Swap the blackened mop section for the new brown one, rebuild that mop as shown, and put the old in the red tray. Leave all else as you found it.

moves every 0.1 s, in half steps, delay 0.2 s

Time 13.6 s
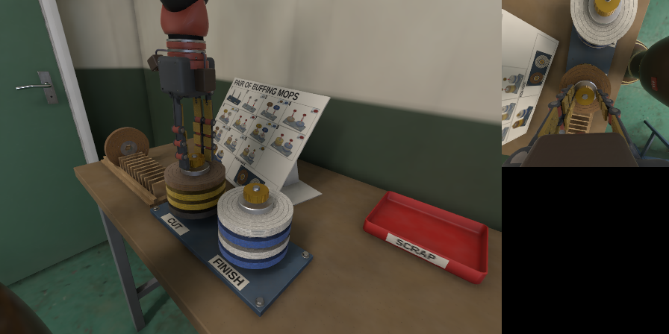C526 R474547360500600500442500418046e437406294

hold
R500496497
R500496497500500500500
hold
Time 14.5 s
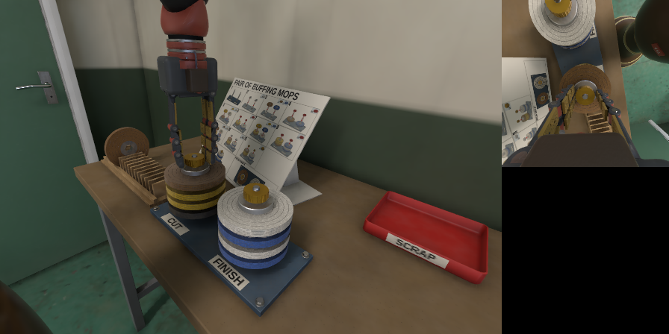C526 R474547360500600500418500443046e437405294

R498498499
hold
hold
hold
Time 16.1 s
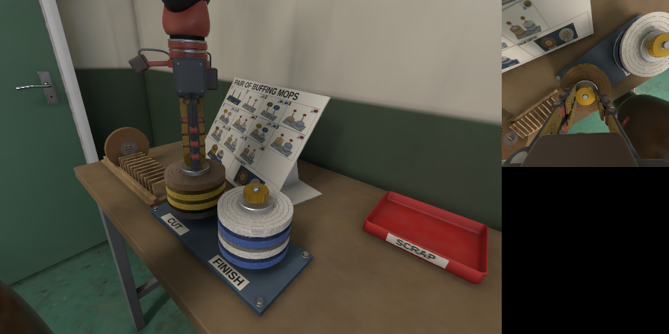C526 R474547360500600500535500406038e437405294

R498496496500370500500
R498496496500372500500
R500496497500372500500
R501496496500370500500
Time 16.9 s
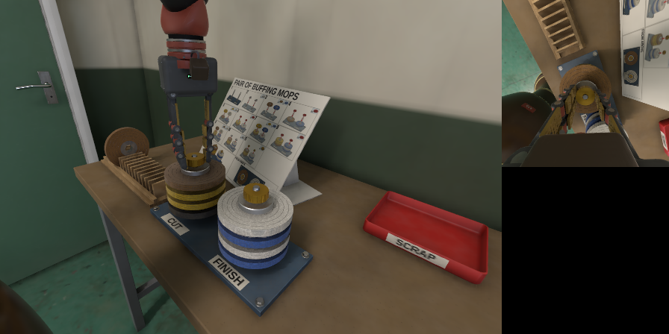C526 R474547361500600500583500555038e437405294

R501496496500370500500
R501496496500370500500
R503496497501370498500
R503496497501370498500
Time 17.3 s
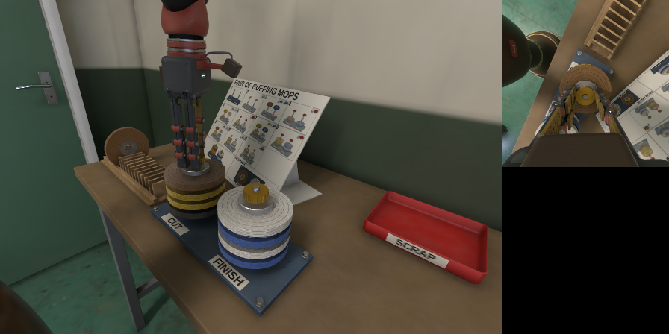C526 R474547360500600500509500600038e437405294

R503496497500398500500
R501496498500446500500
hold
hold
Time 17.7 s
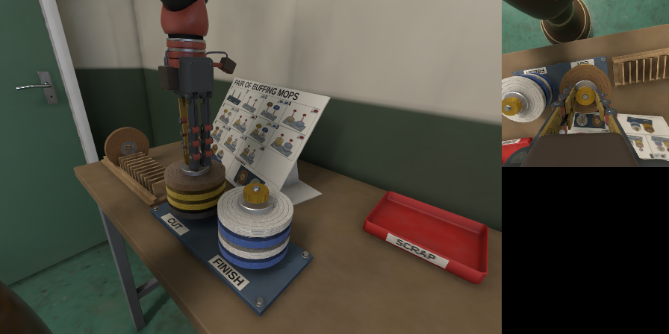C526 R474547360500600500431500573038e437405294

hold
R501496498503500500515
R501496498503500500508
hold
R501496498500500500500
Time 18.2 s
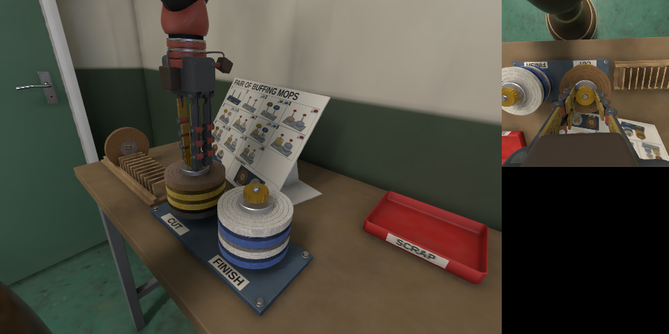C526 R474547360500600500426500568038e437405294

hold
hold
R500498497500526500500
R500498497500574500500
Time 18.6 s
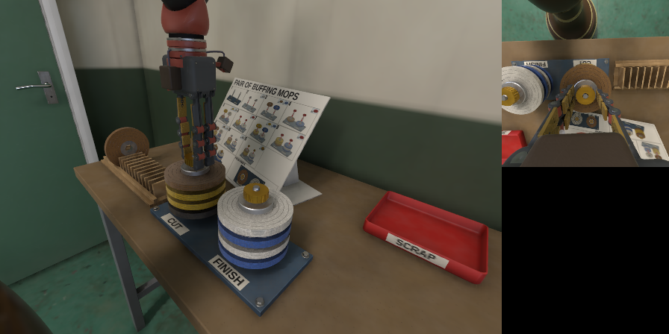C526 R474547360500600500426500568046e437405294

R500498497500614500500
R500498497500628500500
R500496497500630500500
R498496499500630500500
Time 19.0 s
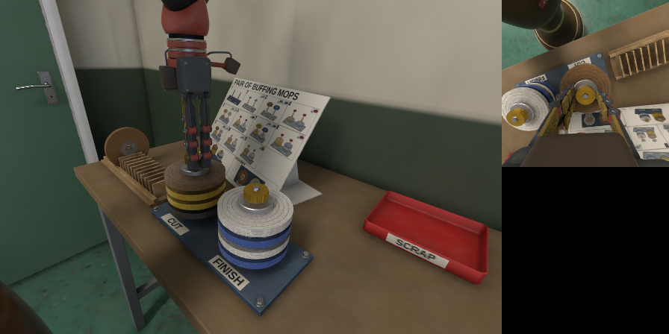C526 R474547360500600500461500592046e437405294

R498496499500628500500
R500498497500628500500
R500498497500628500500
R500498497500630500500
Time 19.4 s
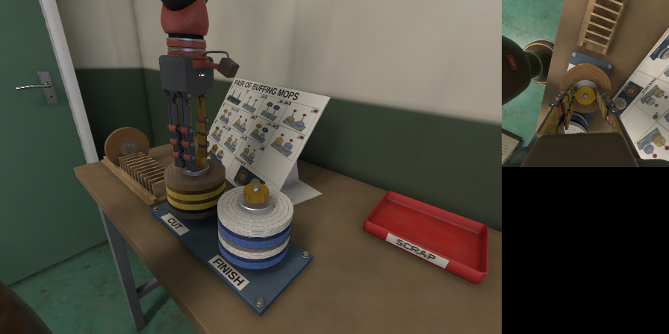C526 R474547360500600500548500588046e437405294

R498496499500630500500
R500496497499630502500
R501496498499628502500
R501498498500628500500
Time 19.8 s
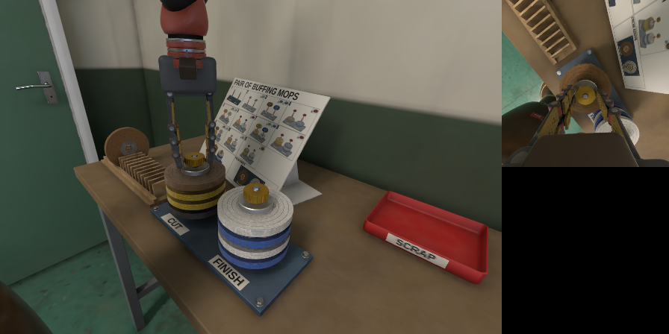C526 R474547360500600500599500517046e437405294

R500498497500628500500
R498498496500630500500
R500496497500630500500
R498496499500630500500
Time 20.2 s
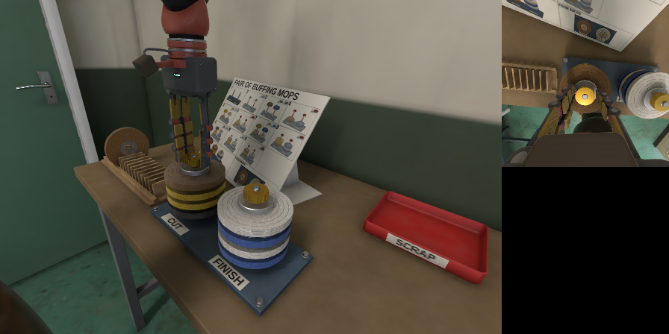C526 R474547360500600500575500434046e437405294

R498496499500628500500
R500498497500628500500
R500498497500628500500
R500498497500630500500
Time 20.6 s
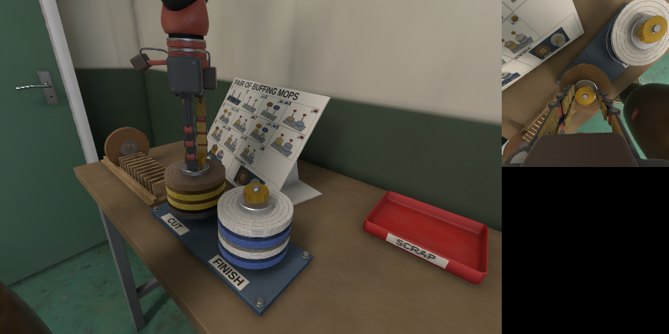C526 R474547360500600500494500400046e437405294

R498496499500602500500
R500496500500554500500
R500496500500516500500
R500498497
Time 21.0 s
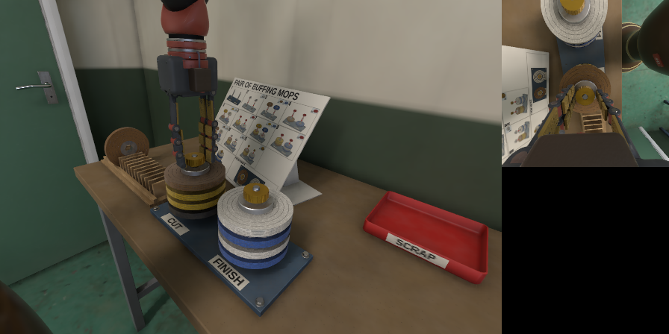C526 R474547360500600500422500438046e437405294

hold
hold
hold
R500496497500500500484
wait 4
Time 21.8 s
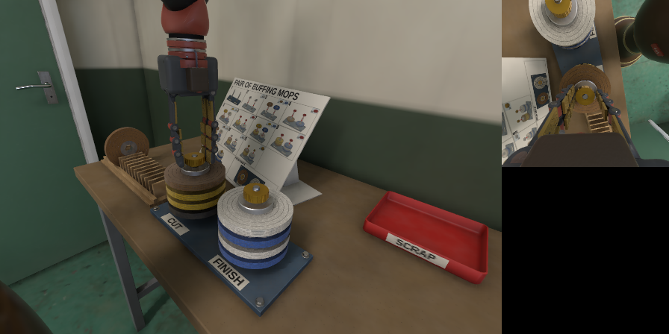C526 R474547360500600500418500443046e437405294

hold
hold
hold
hold
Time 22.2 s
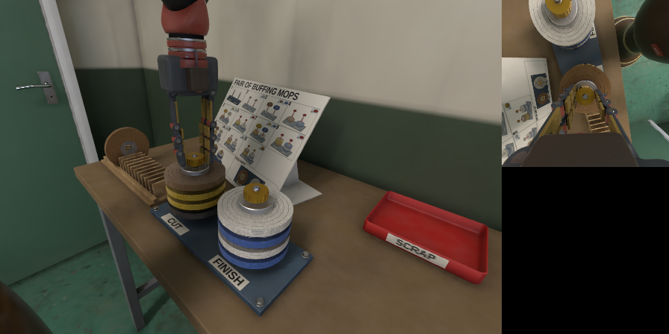C526 R474547360500600500418500443038e437405294

R500498500
R500498500502472501500
R500498500503426500500
R500498500503388500500
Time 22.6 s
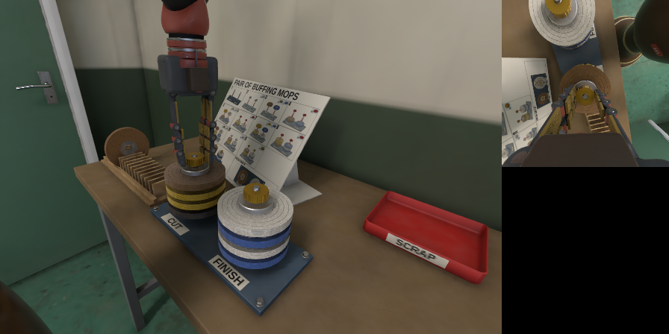C526 R474547360500600500417500444038e437405294

R498498499501372498500
R498498499501370498500
R498498499503370500500
R498498499502372501500
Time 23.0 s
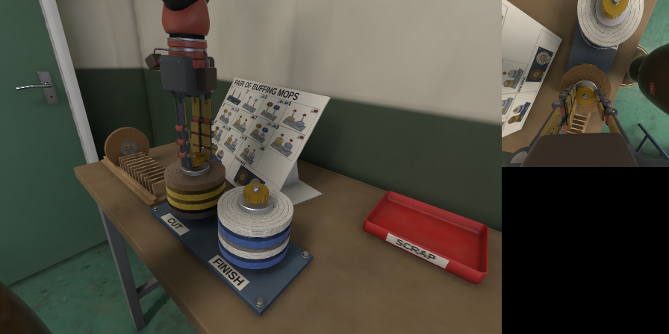C526 R474547360500600500469500405038e437406294

R498498499502372501500
R498498496502370501500
R498498496502370501500
R498498496502370501500
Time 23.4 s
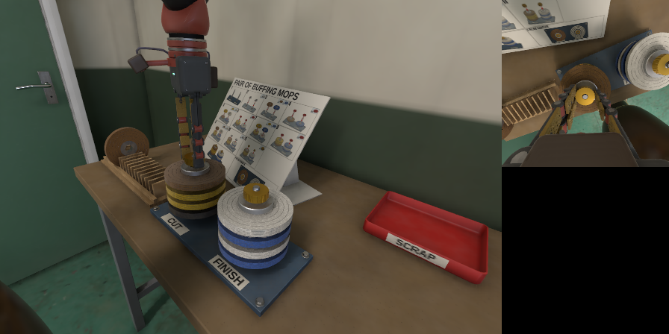C526 R474547360500600500555500416038e437405294

R498498496500372500500
R498498496500372500500
R498498496500370500500
R499498494500370500500
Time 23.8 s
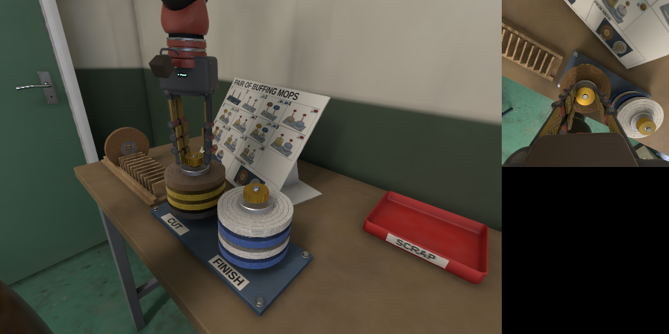C526 R474547361500600500600500491038e437405294

R501498496500370500500
R501498496500372500500
R501498496500370500500
R501498496501370498500
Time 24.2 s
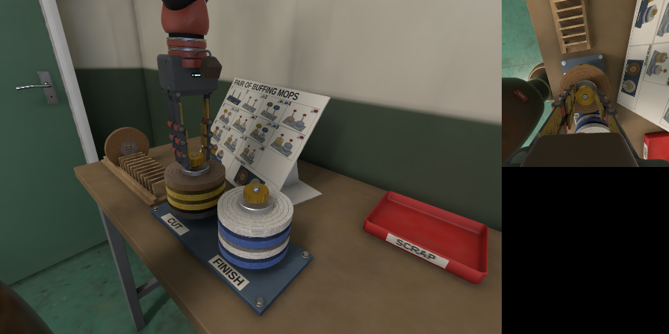C526 R474547361500600501569500572038e437405293

R501498496501370498500
R501498496501372498500
R503498497501372498500
R503498497501398498500
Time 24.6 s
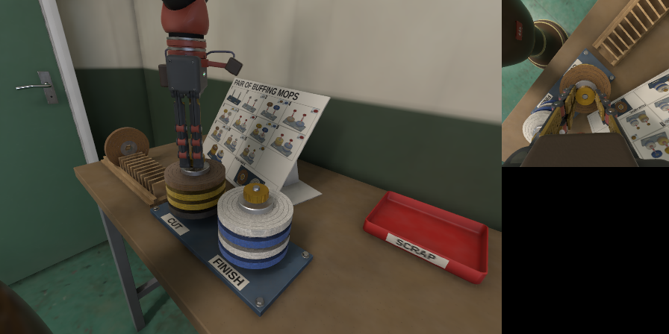C526 R474547361500600500486500599038e437406294

R503498497500444500500
hold
hold
hold
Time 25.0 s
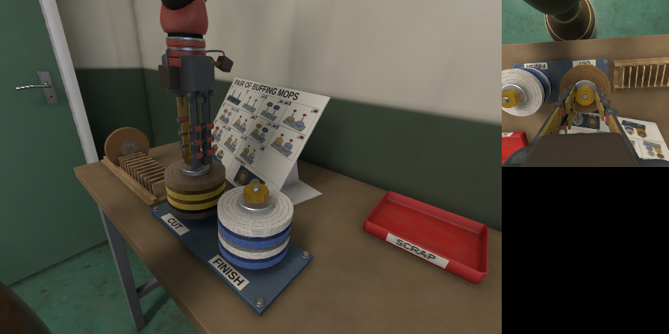C526 R474547360500600500427500568038e437406294

R503498497500500500514
R503498497500500500508
hold
hold
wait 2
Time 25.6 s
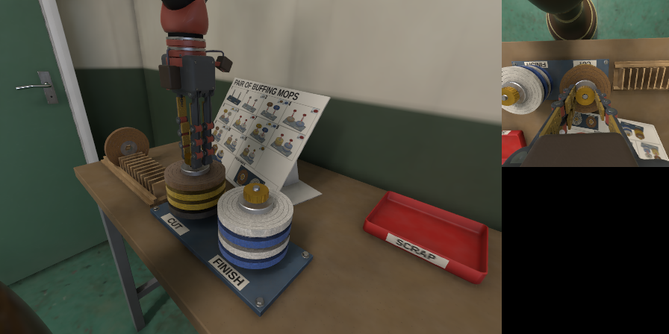C526 R474547360500600500426500567039e437406294

R498496499501528498500
R498496499500576500500
R498498499500614500500
R501498498500628500500
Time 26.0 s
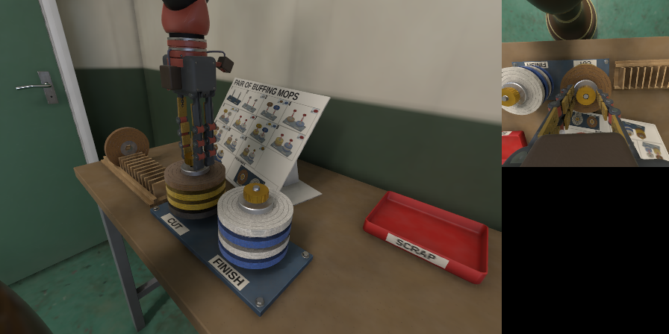C526 R474547360500600500430500572046e437406294

R501498498500628500500
R500496497500628500500
R500496497500628500500
R500496497500630500500
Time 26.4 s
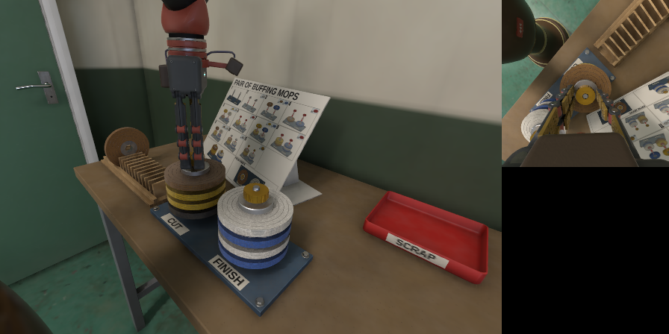C526 R474547360500600500505500600046e437406294

R500498497500630500500
R498498499500630500500
R498498499500628500500
R500496497500628500500
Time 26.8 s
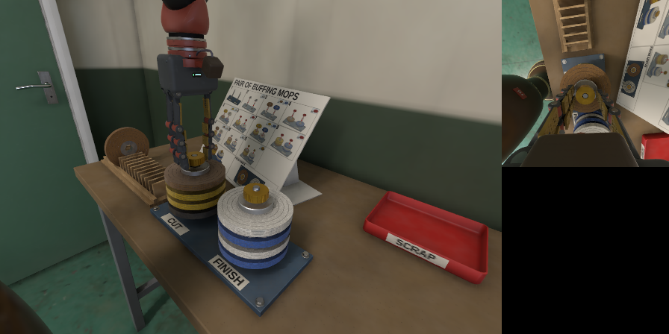C526 R474547360500600500582500558046e437406293

R500498497499628502500
R500498497499630502500
R501498498500630500500
R501496498500630500500
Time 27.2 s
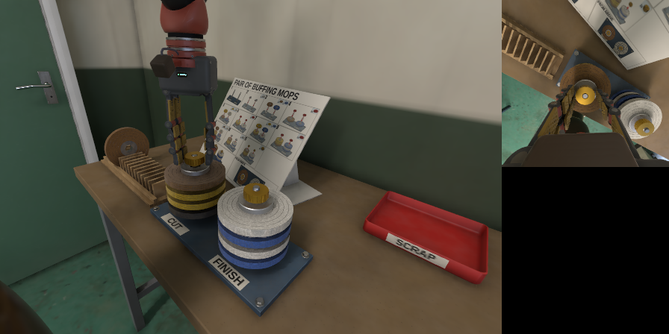C526 R474547360500600500596500473046e437406293

R498496499500628500500
R498496499500628500500
R500496497500628500500
R500496497500630500500
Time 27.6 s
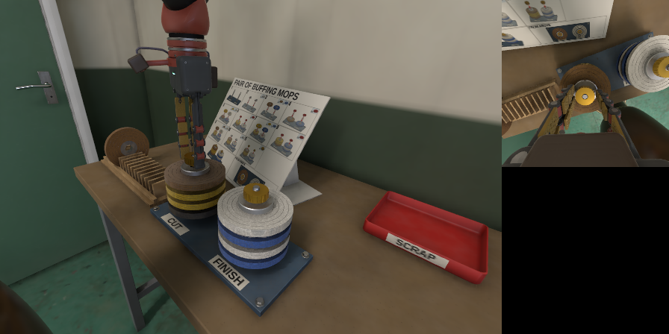C526 R474547360500600500538500408046e437406294

R500498497500630500500
R498498499500630500500
R500498497500602500500
R500496497500554500500
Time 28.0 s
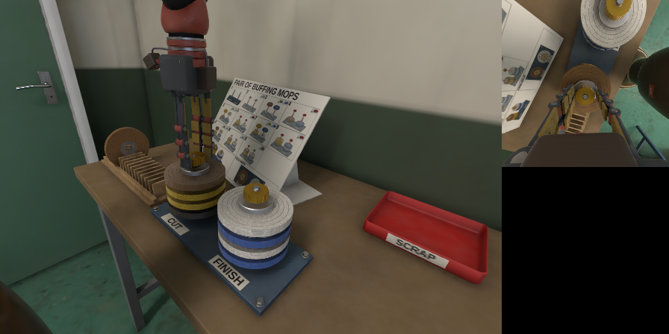C526 R474547360500600500452500412046e437406294

hold
hold
hold
R498498499500500500484
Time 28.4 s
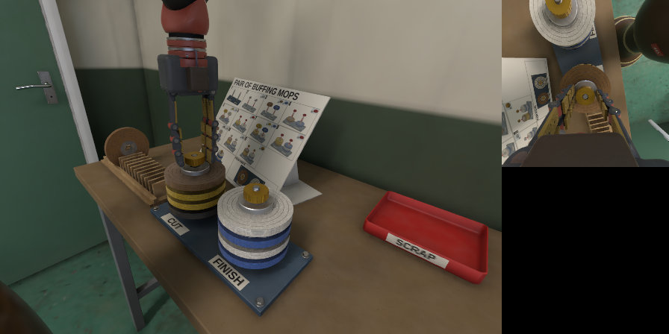C526 R474547360500600500417500444046e437406294

hold
hold
hold
hold
hold
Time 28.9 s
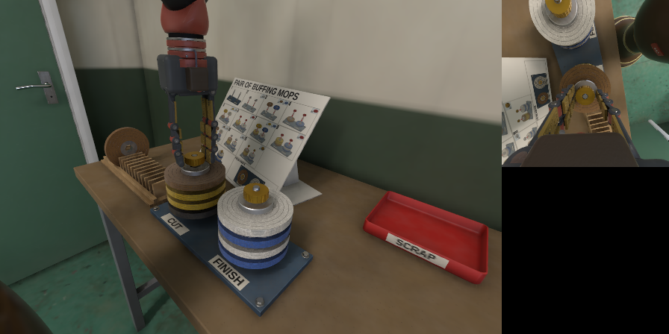C526 R474547360500600500417500444043e437406294

hold
hold
R500496497502474501500
R500496497502426501500
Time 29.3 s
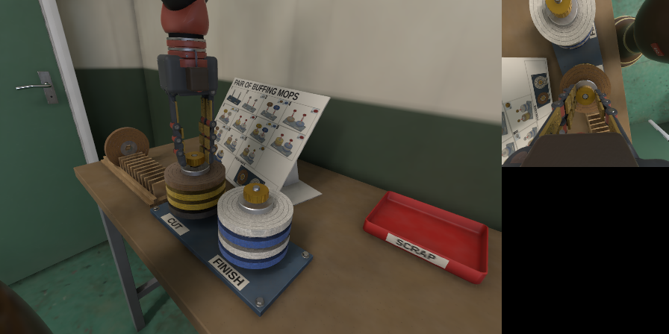C526 R474547360500600500417500443038e437406294

R500496497500386500490
R500496497501372498500
R500496497501370498500
R500496497500370500500
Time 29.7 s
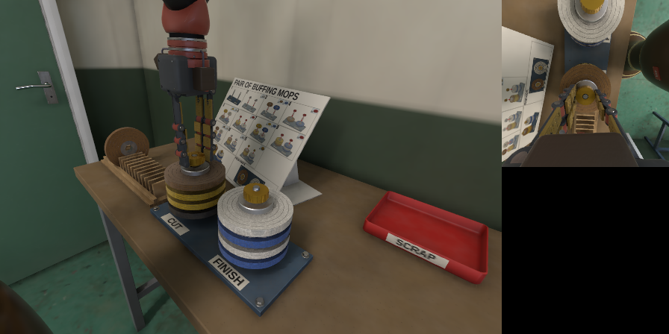C526 R474547360500600500449500414038e437406294

R500496497500370500500
R500496497500372500500
R500496497500372500500
R500496497502370501500
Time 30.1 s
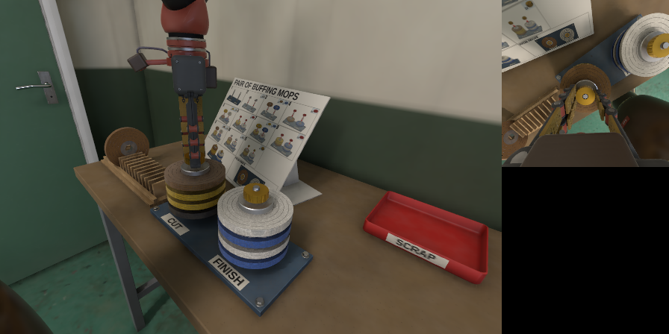C526 R474547360500600500536500407038e437406293

R500496497502370501500
R500496497500370500500
R500496497500372500500
R500496497500372500500
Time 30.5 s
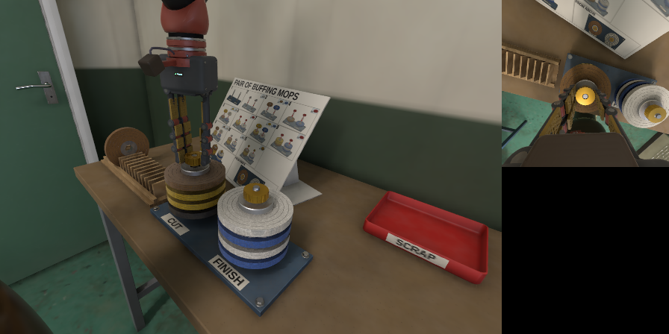C526 R474547360500600500595500469038e437406293

R500496497500370500500
R500496497500370500500
R500498497500370500500
R500498497500372500500
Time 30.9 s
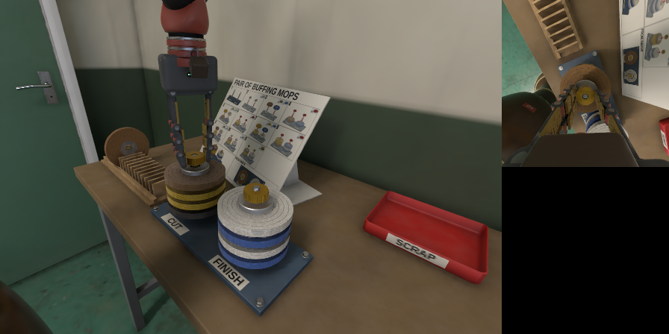C526 R474547360500600500583500555038e437406293

R500498497500370500500
R500498497500370500500
R500498497502370501500
R500498497502372501500
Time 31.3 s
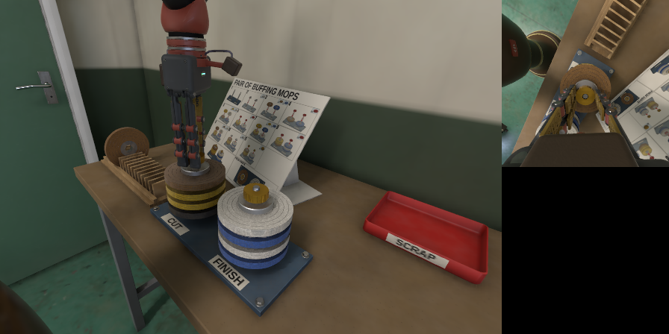C526 R474547360500600500509500600038e437406294

R500498497503398500500
R500498497503446500500
hold
R500498497500498500500
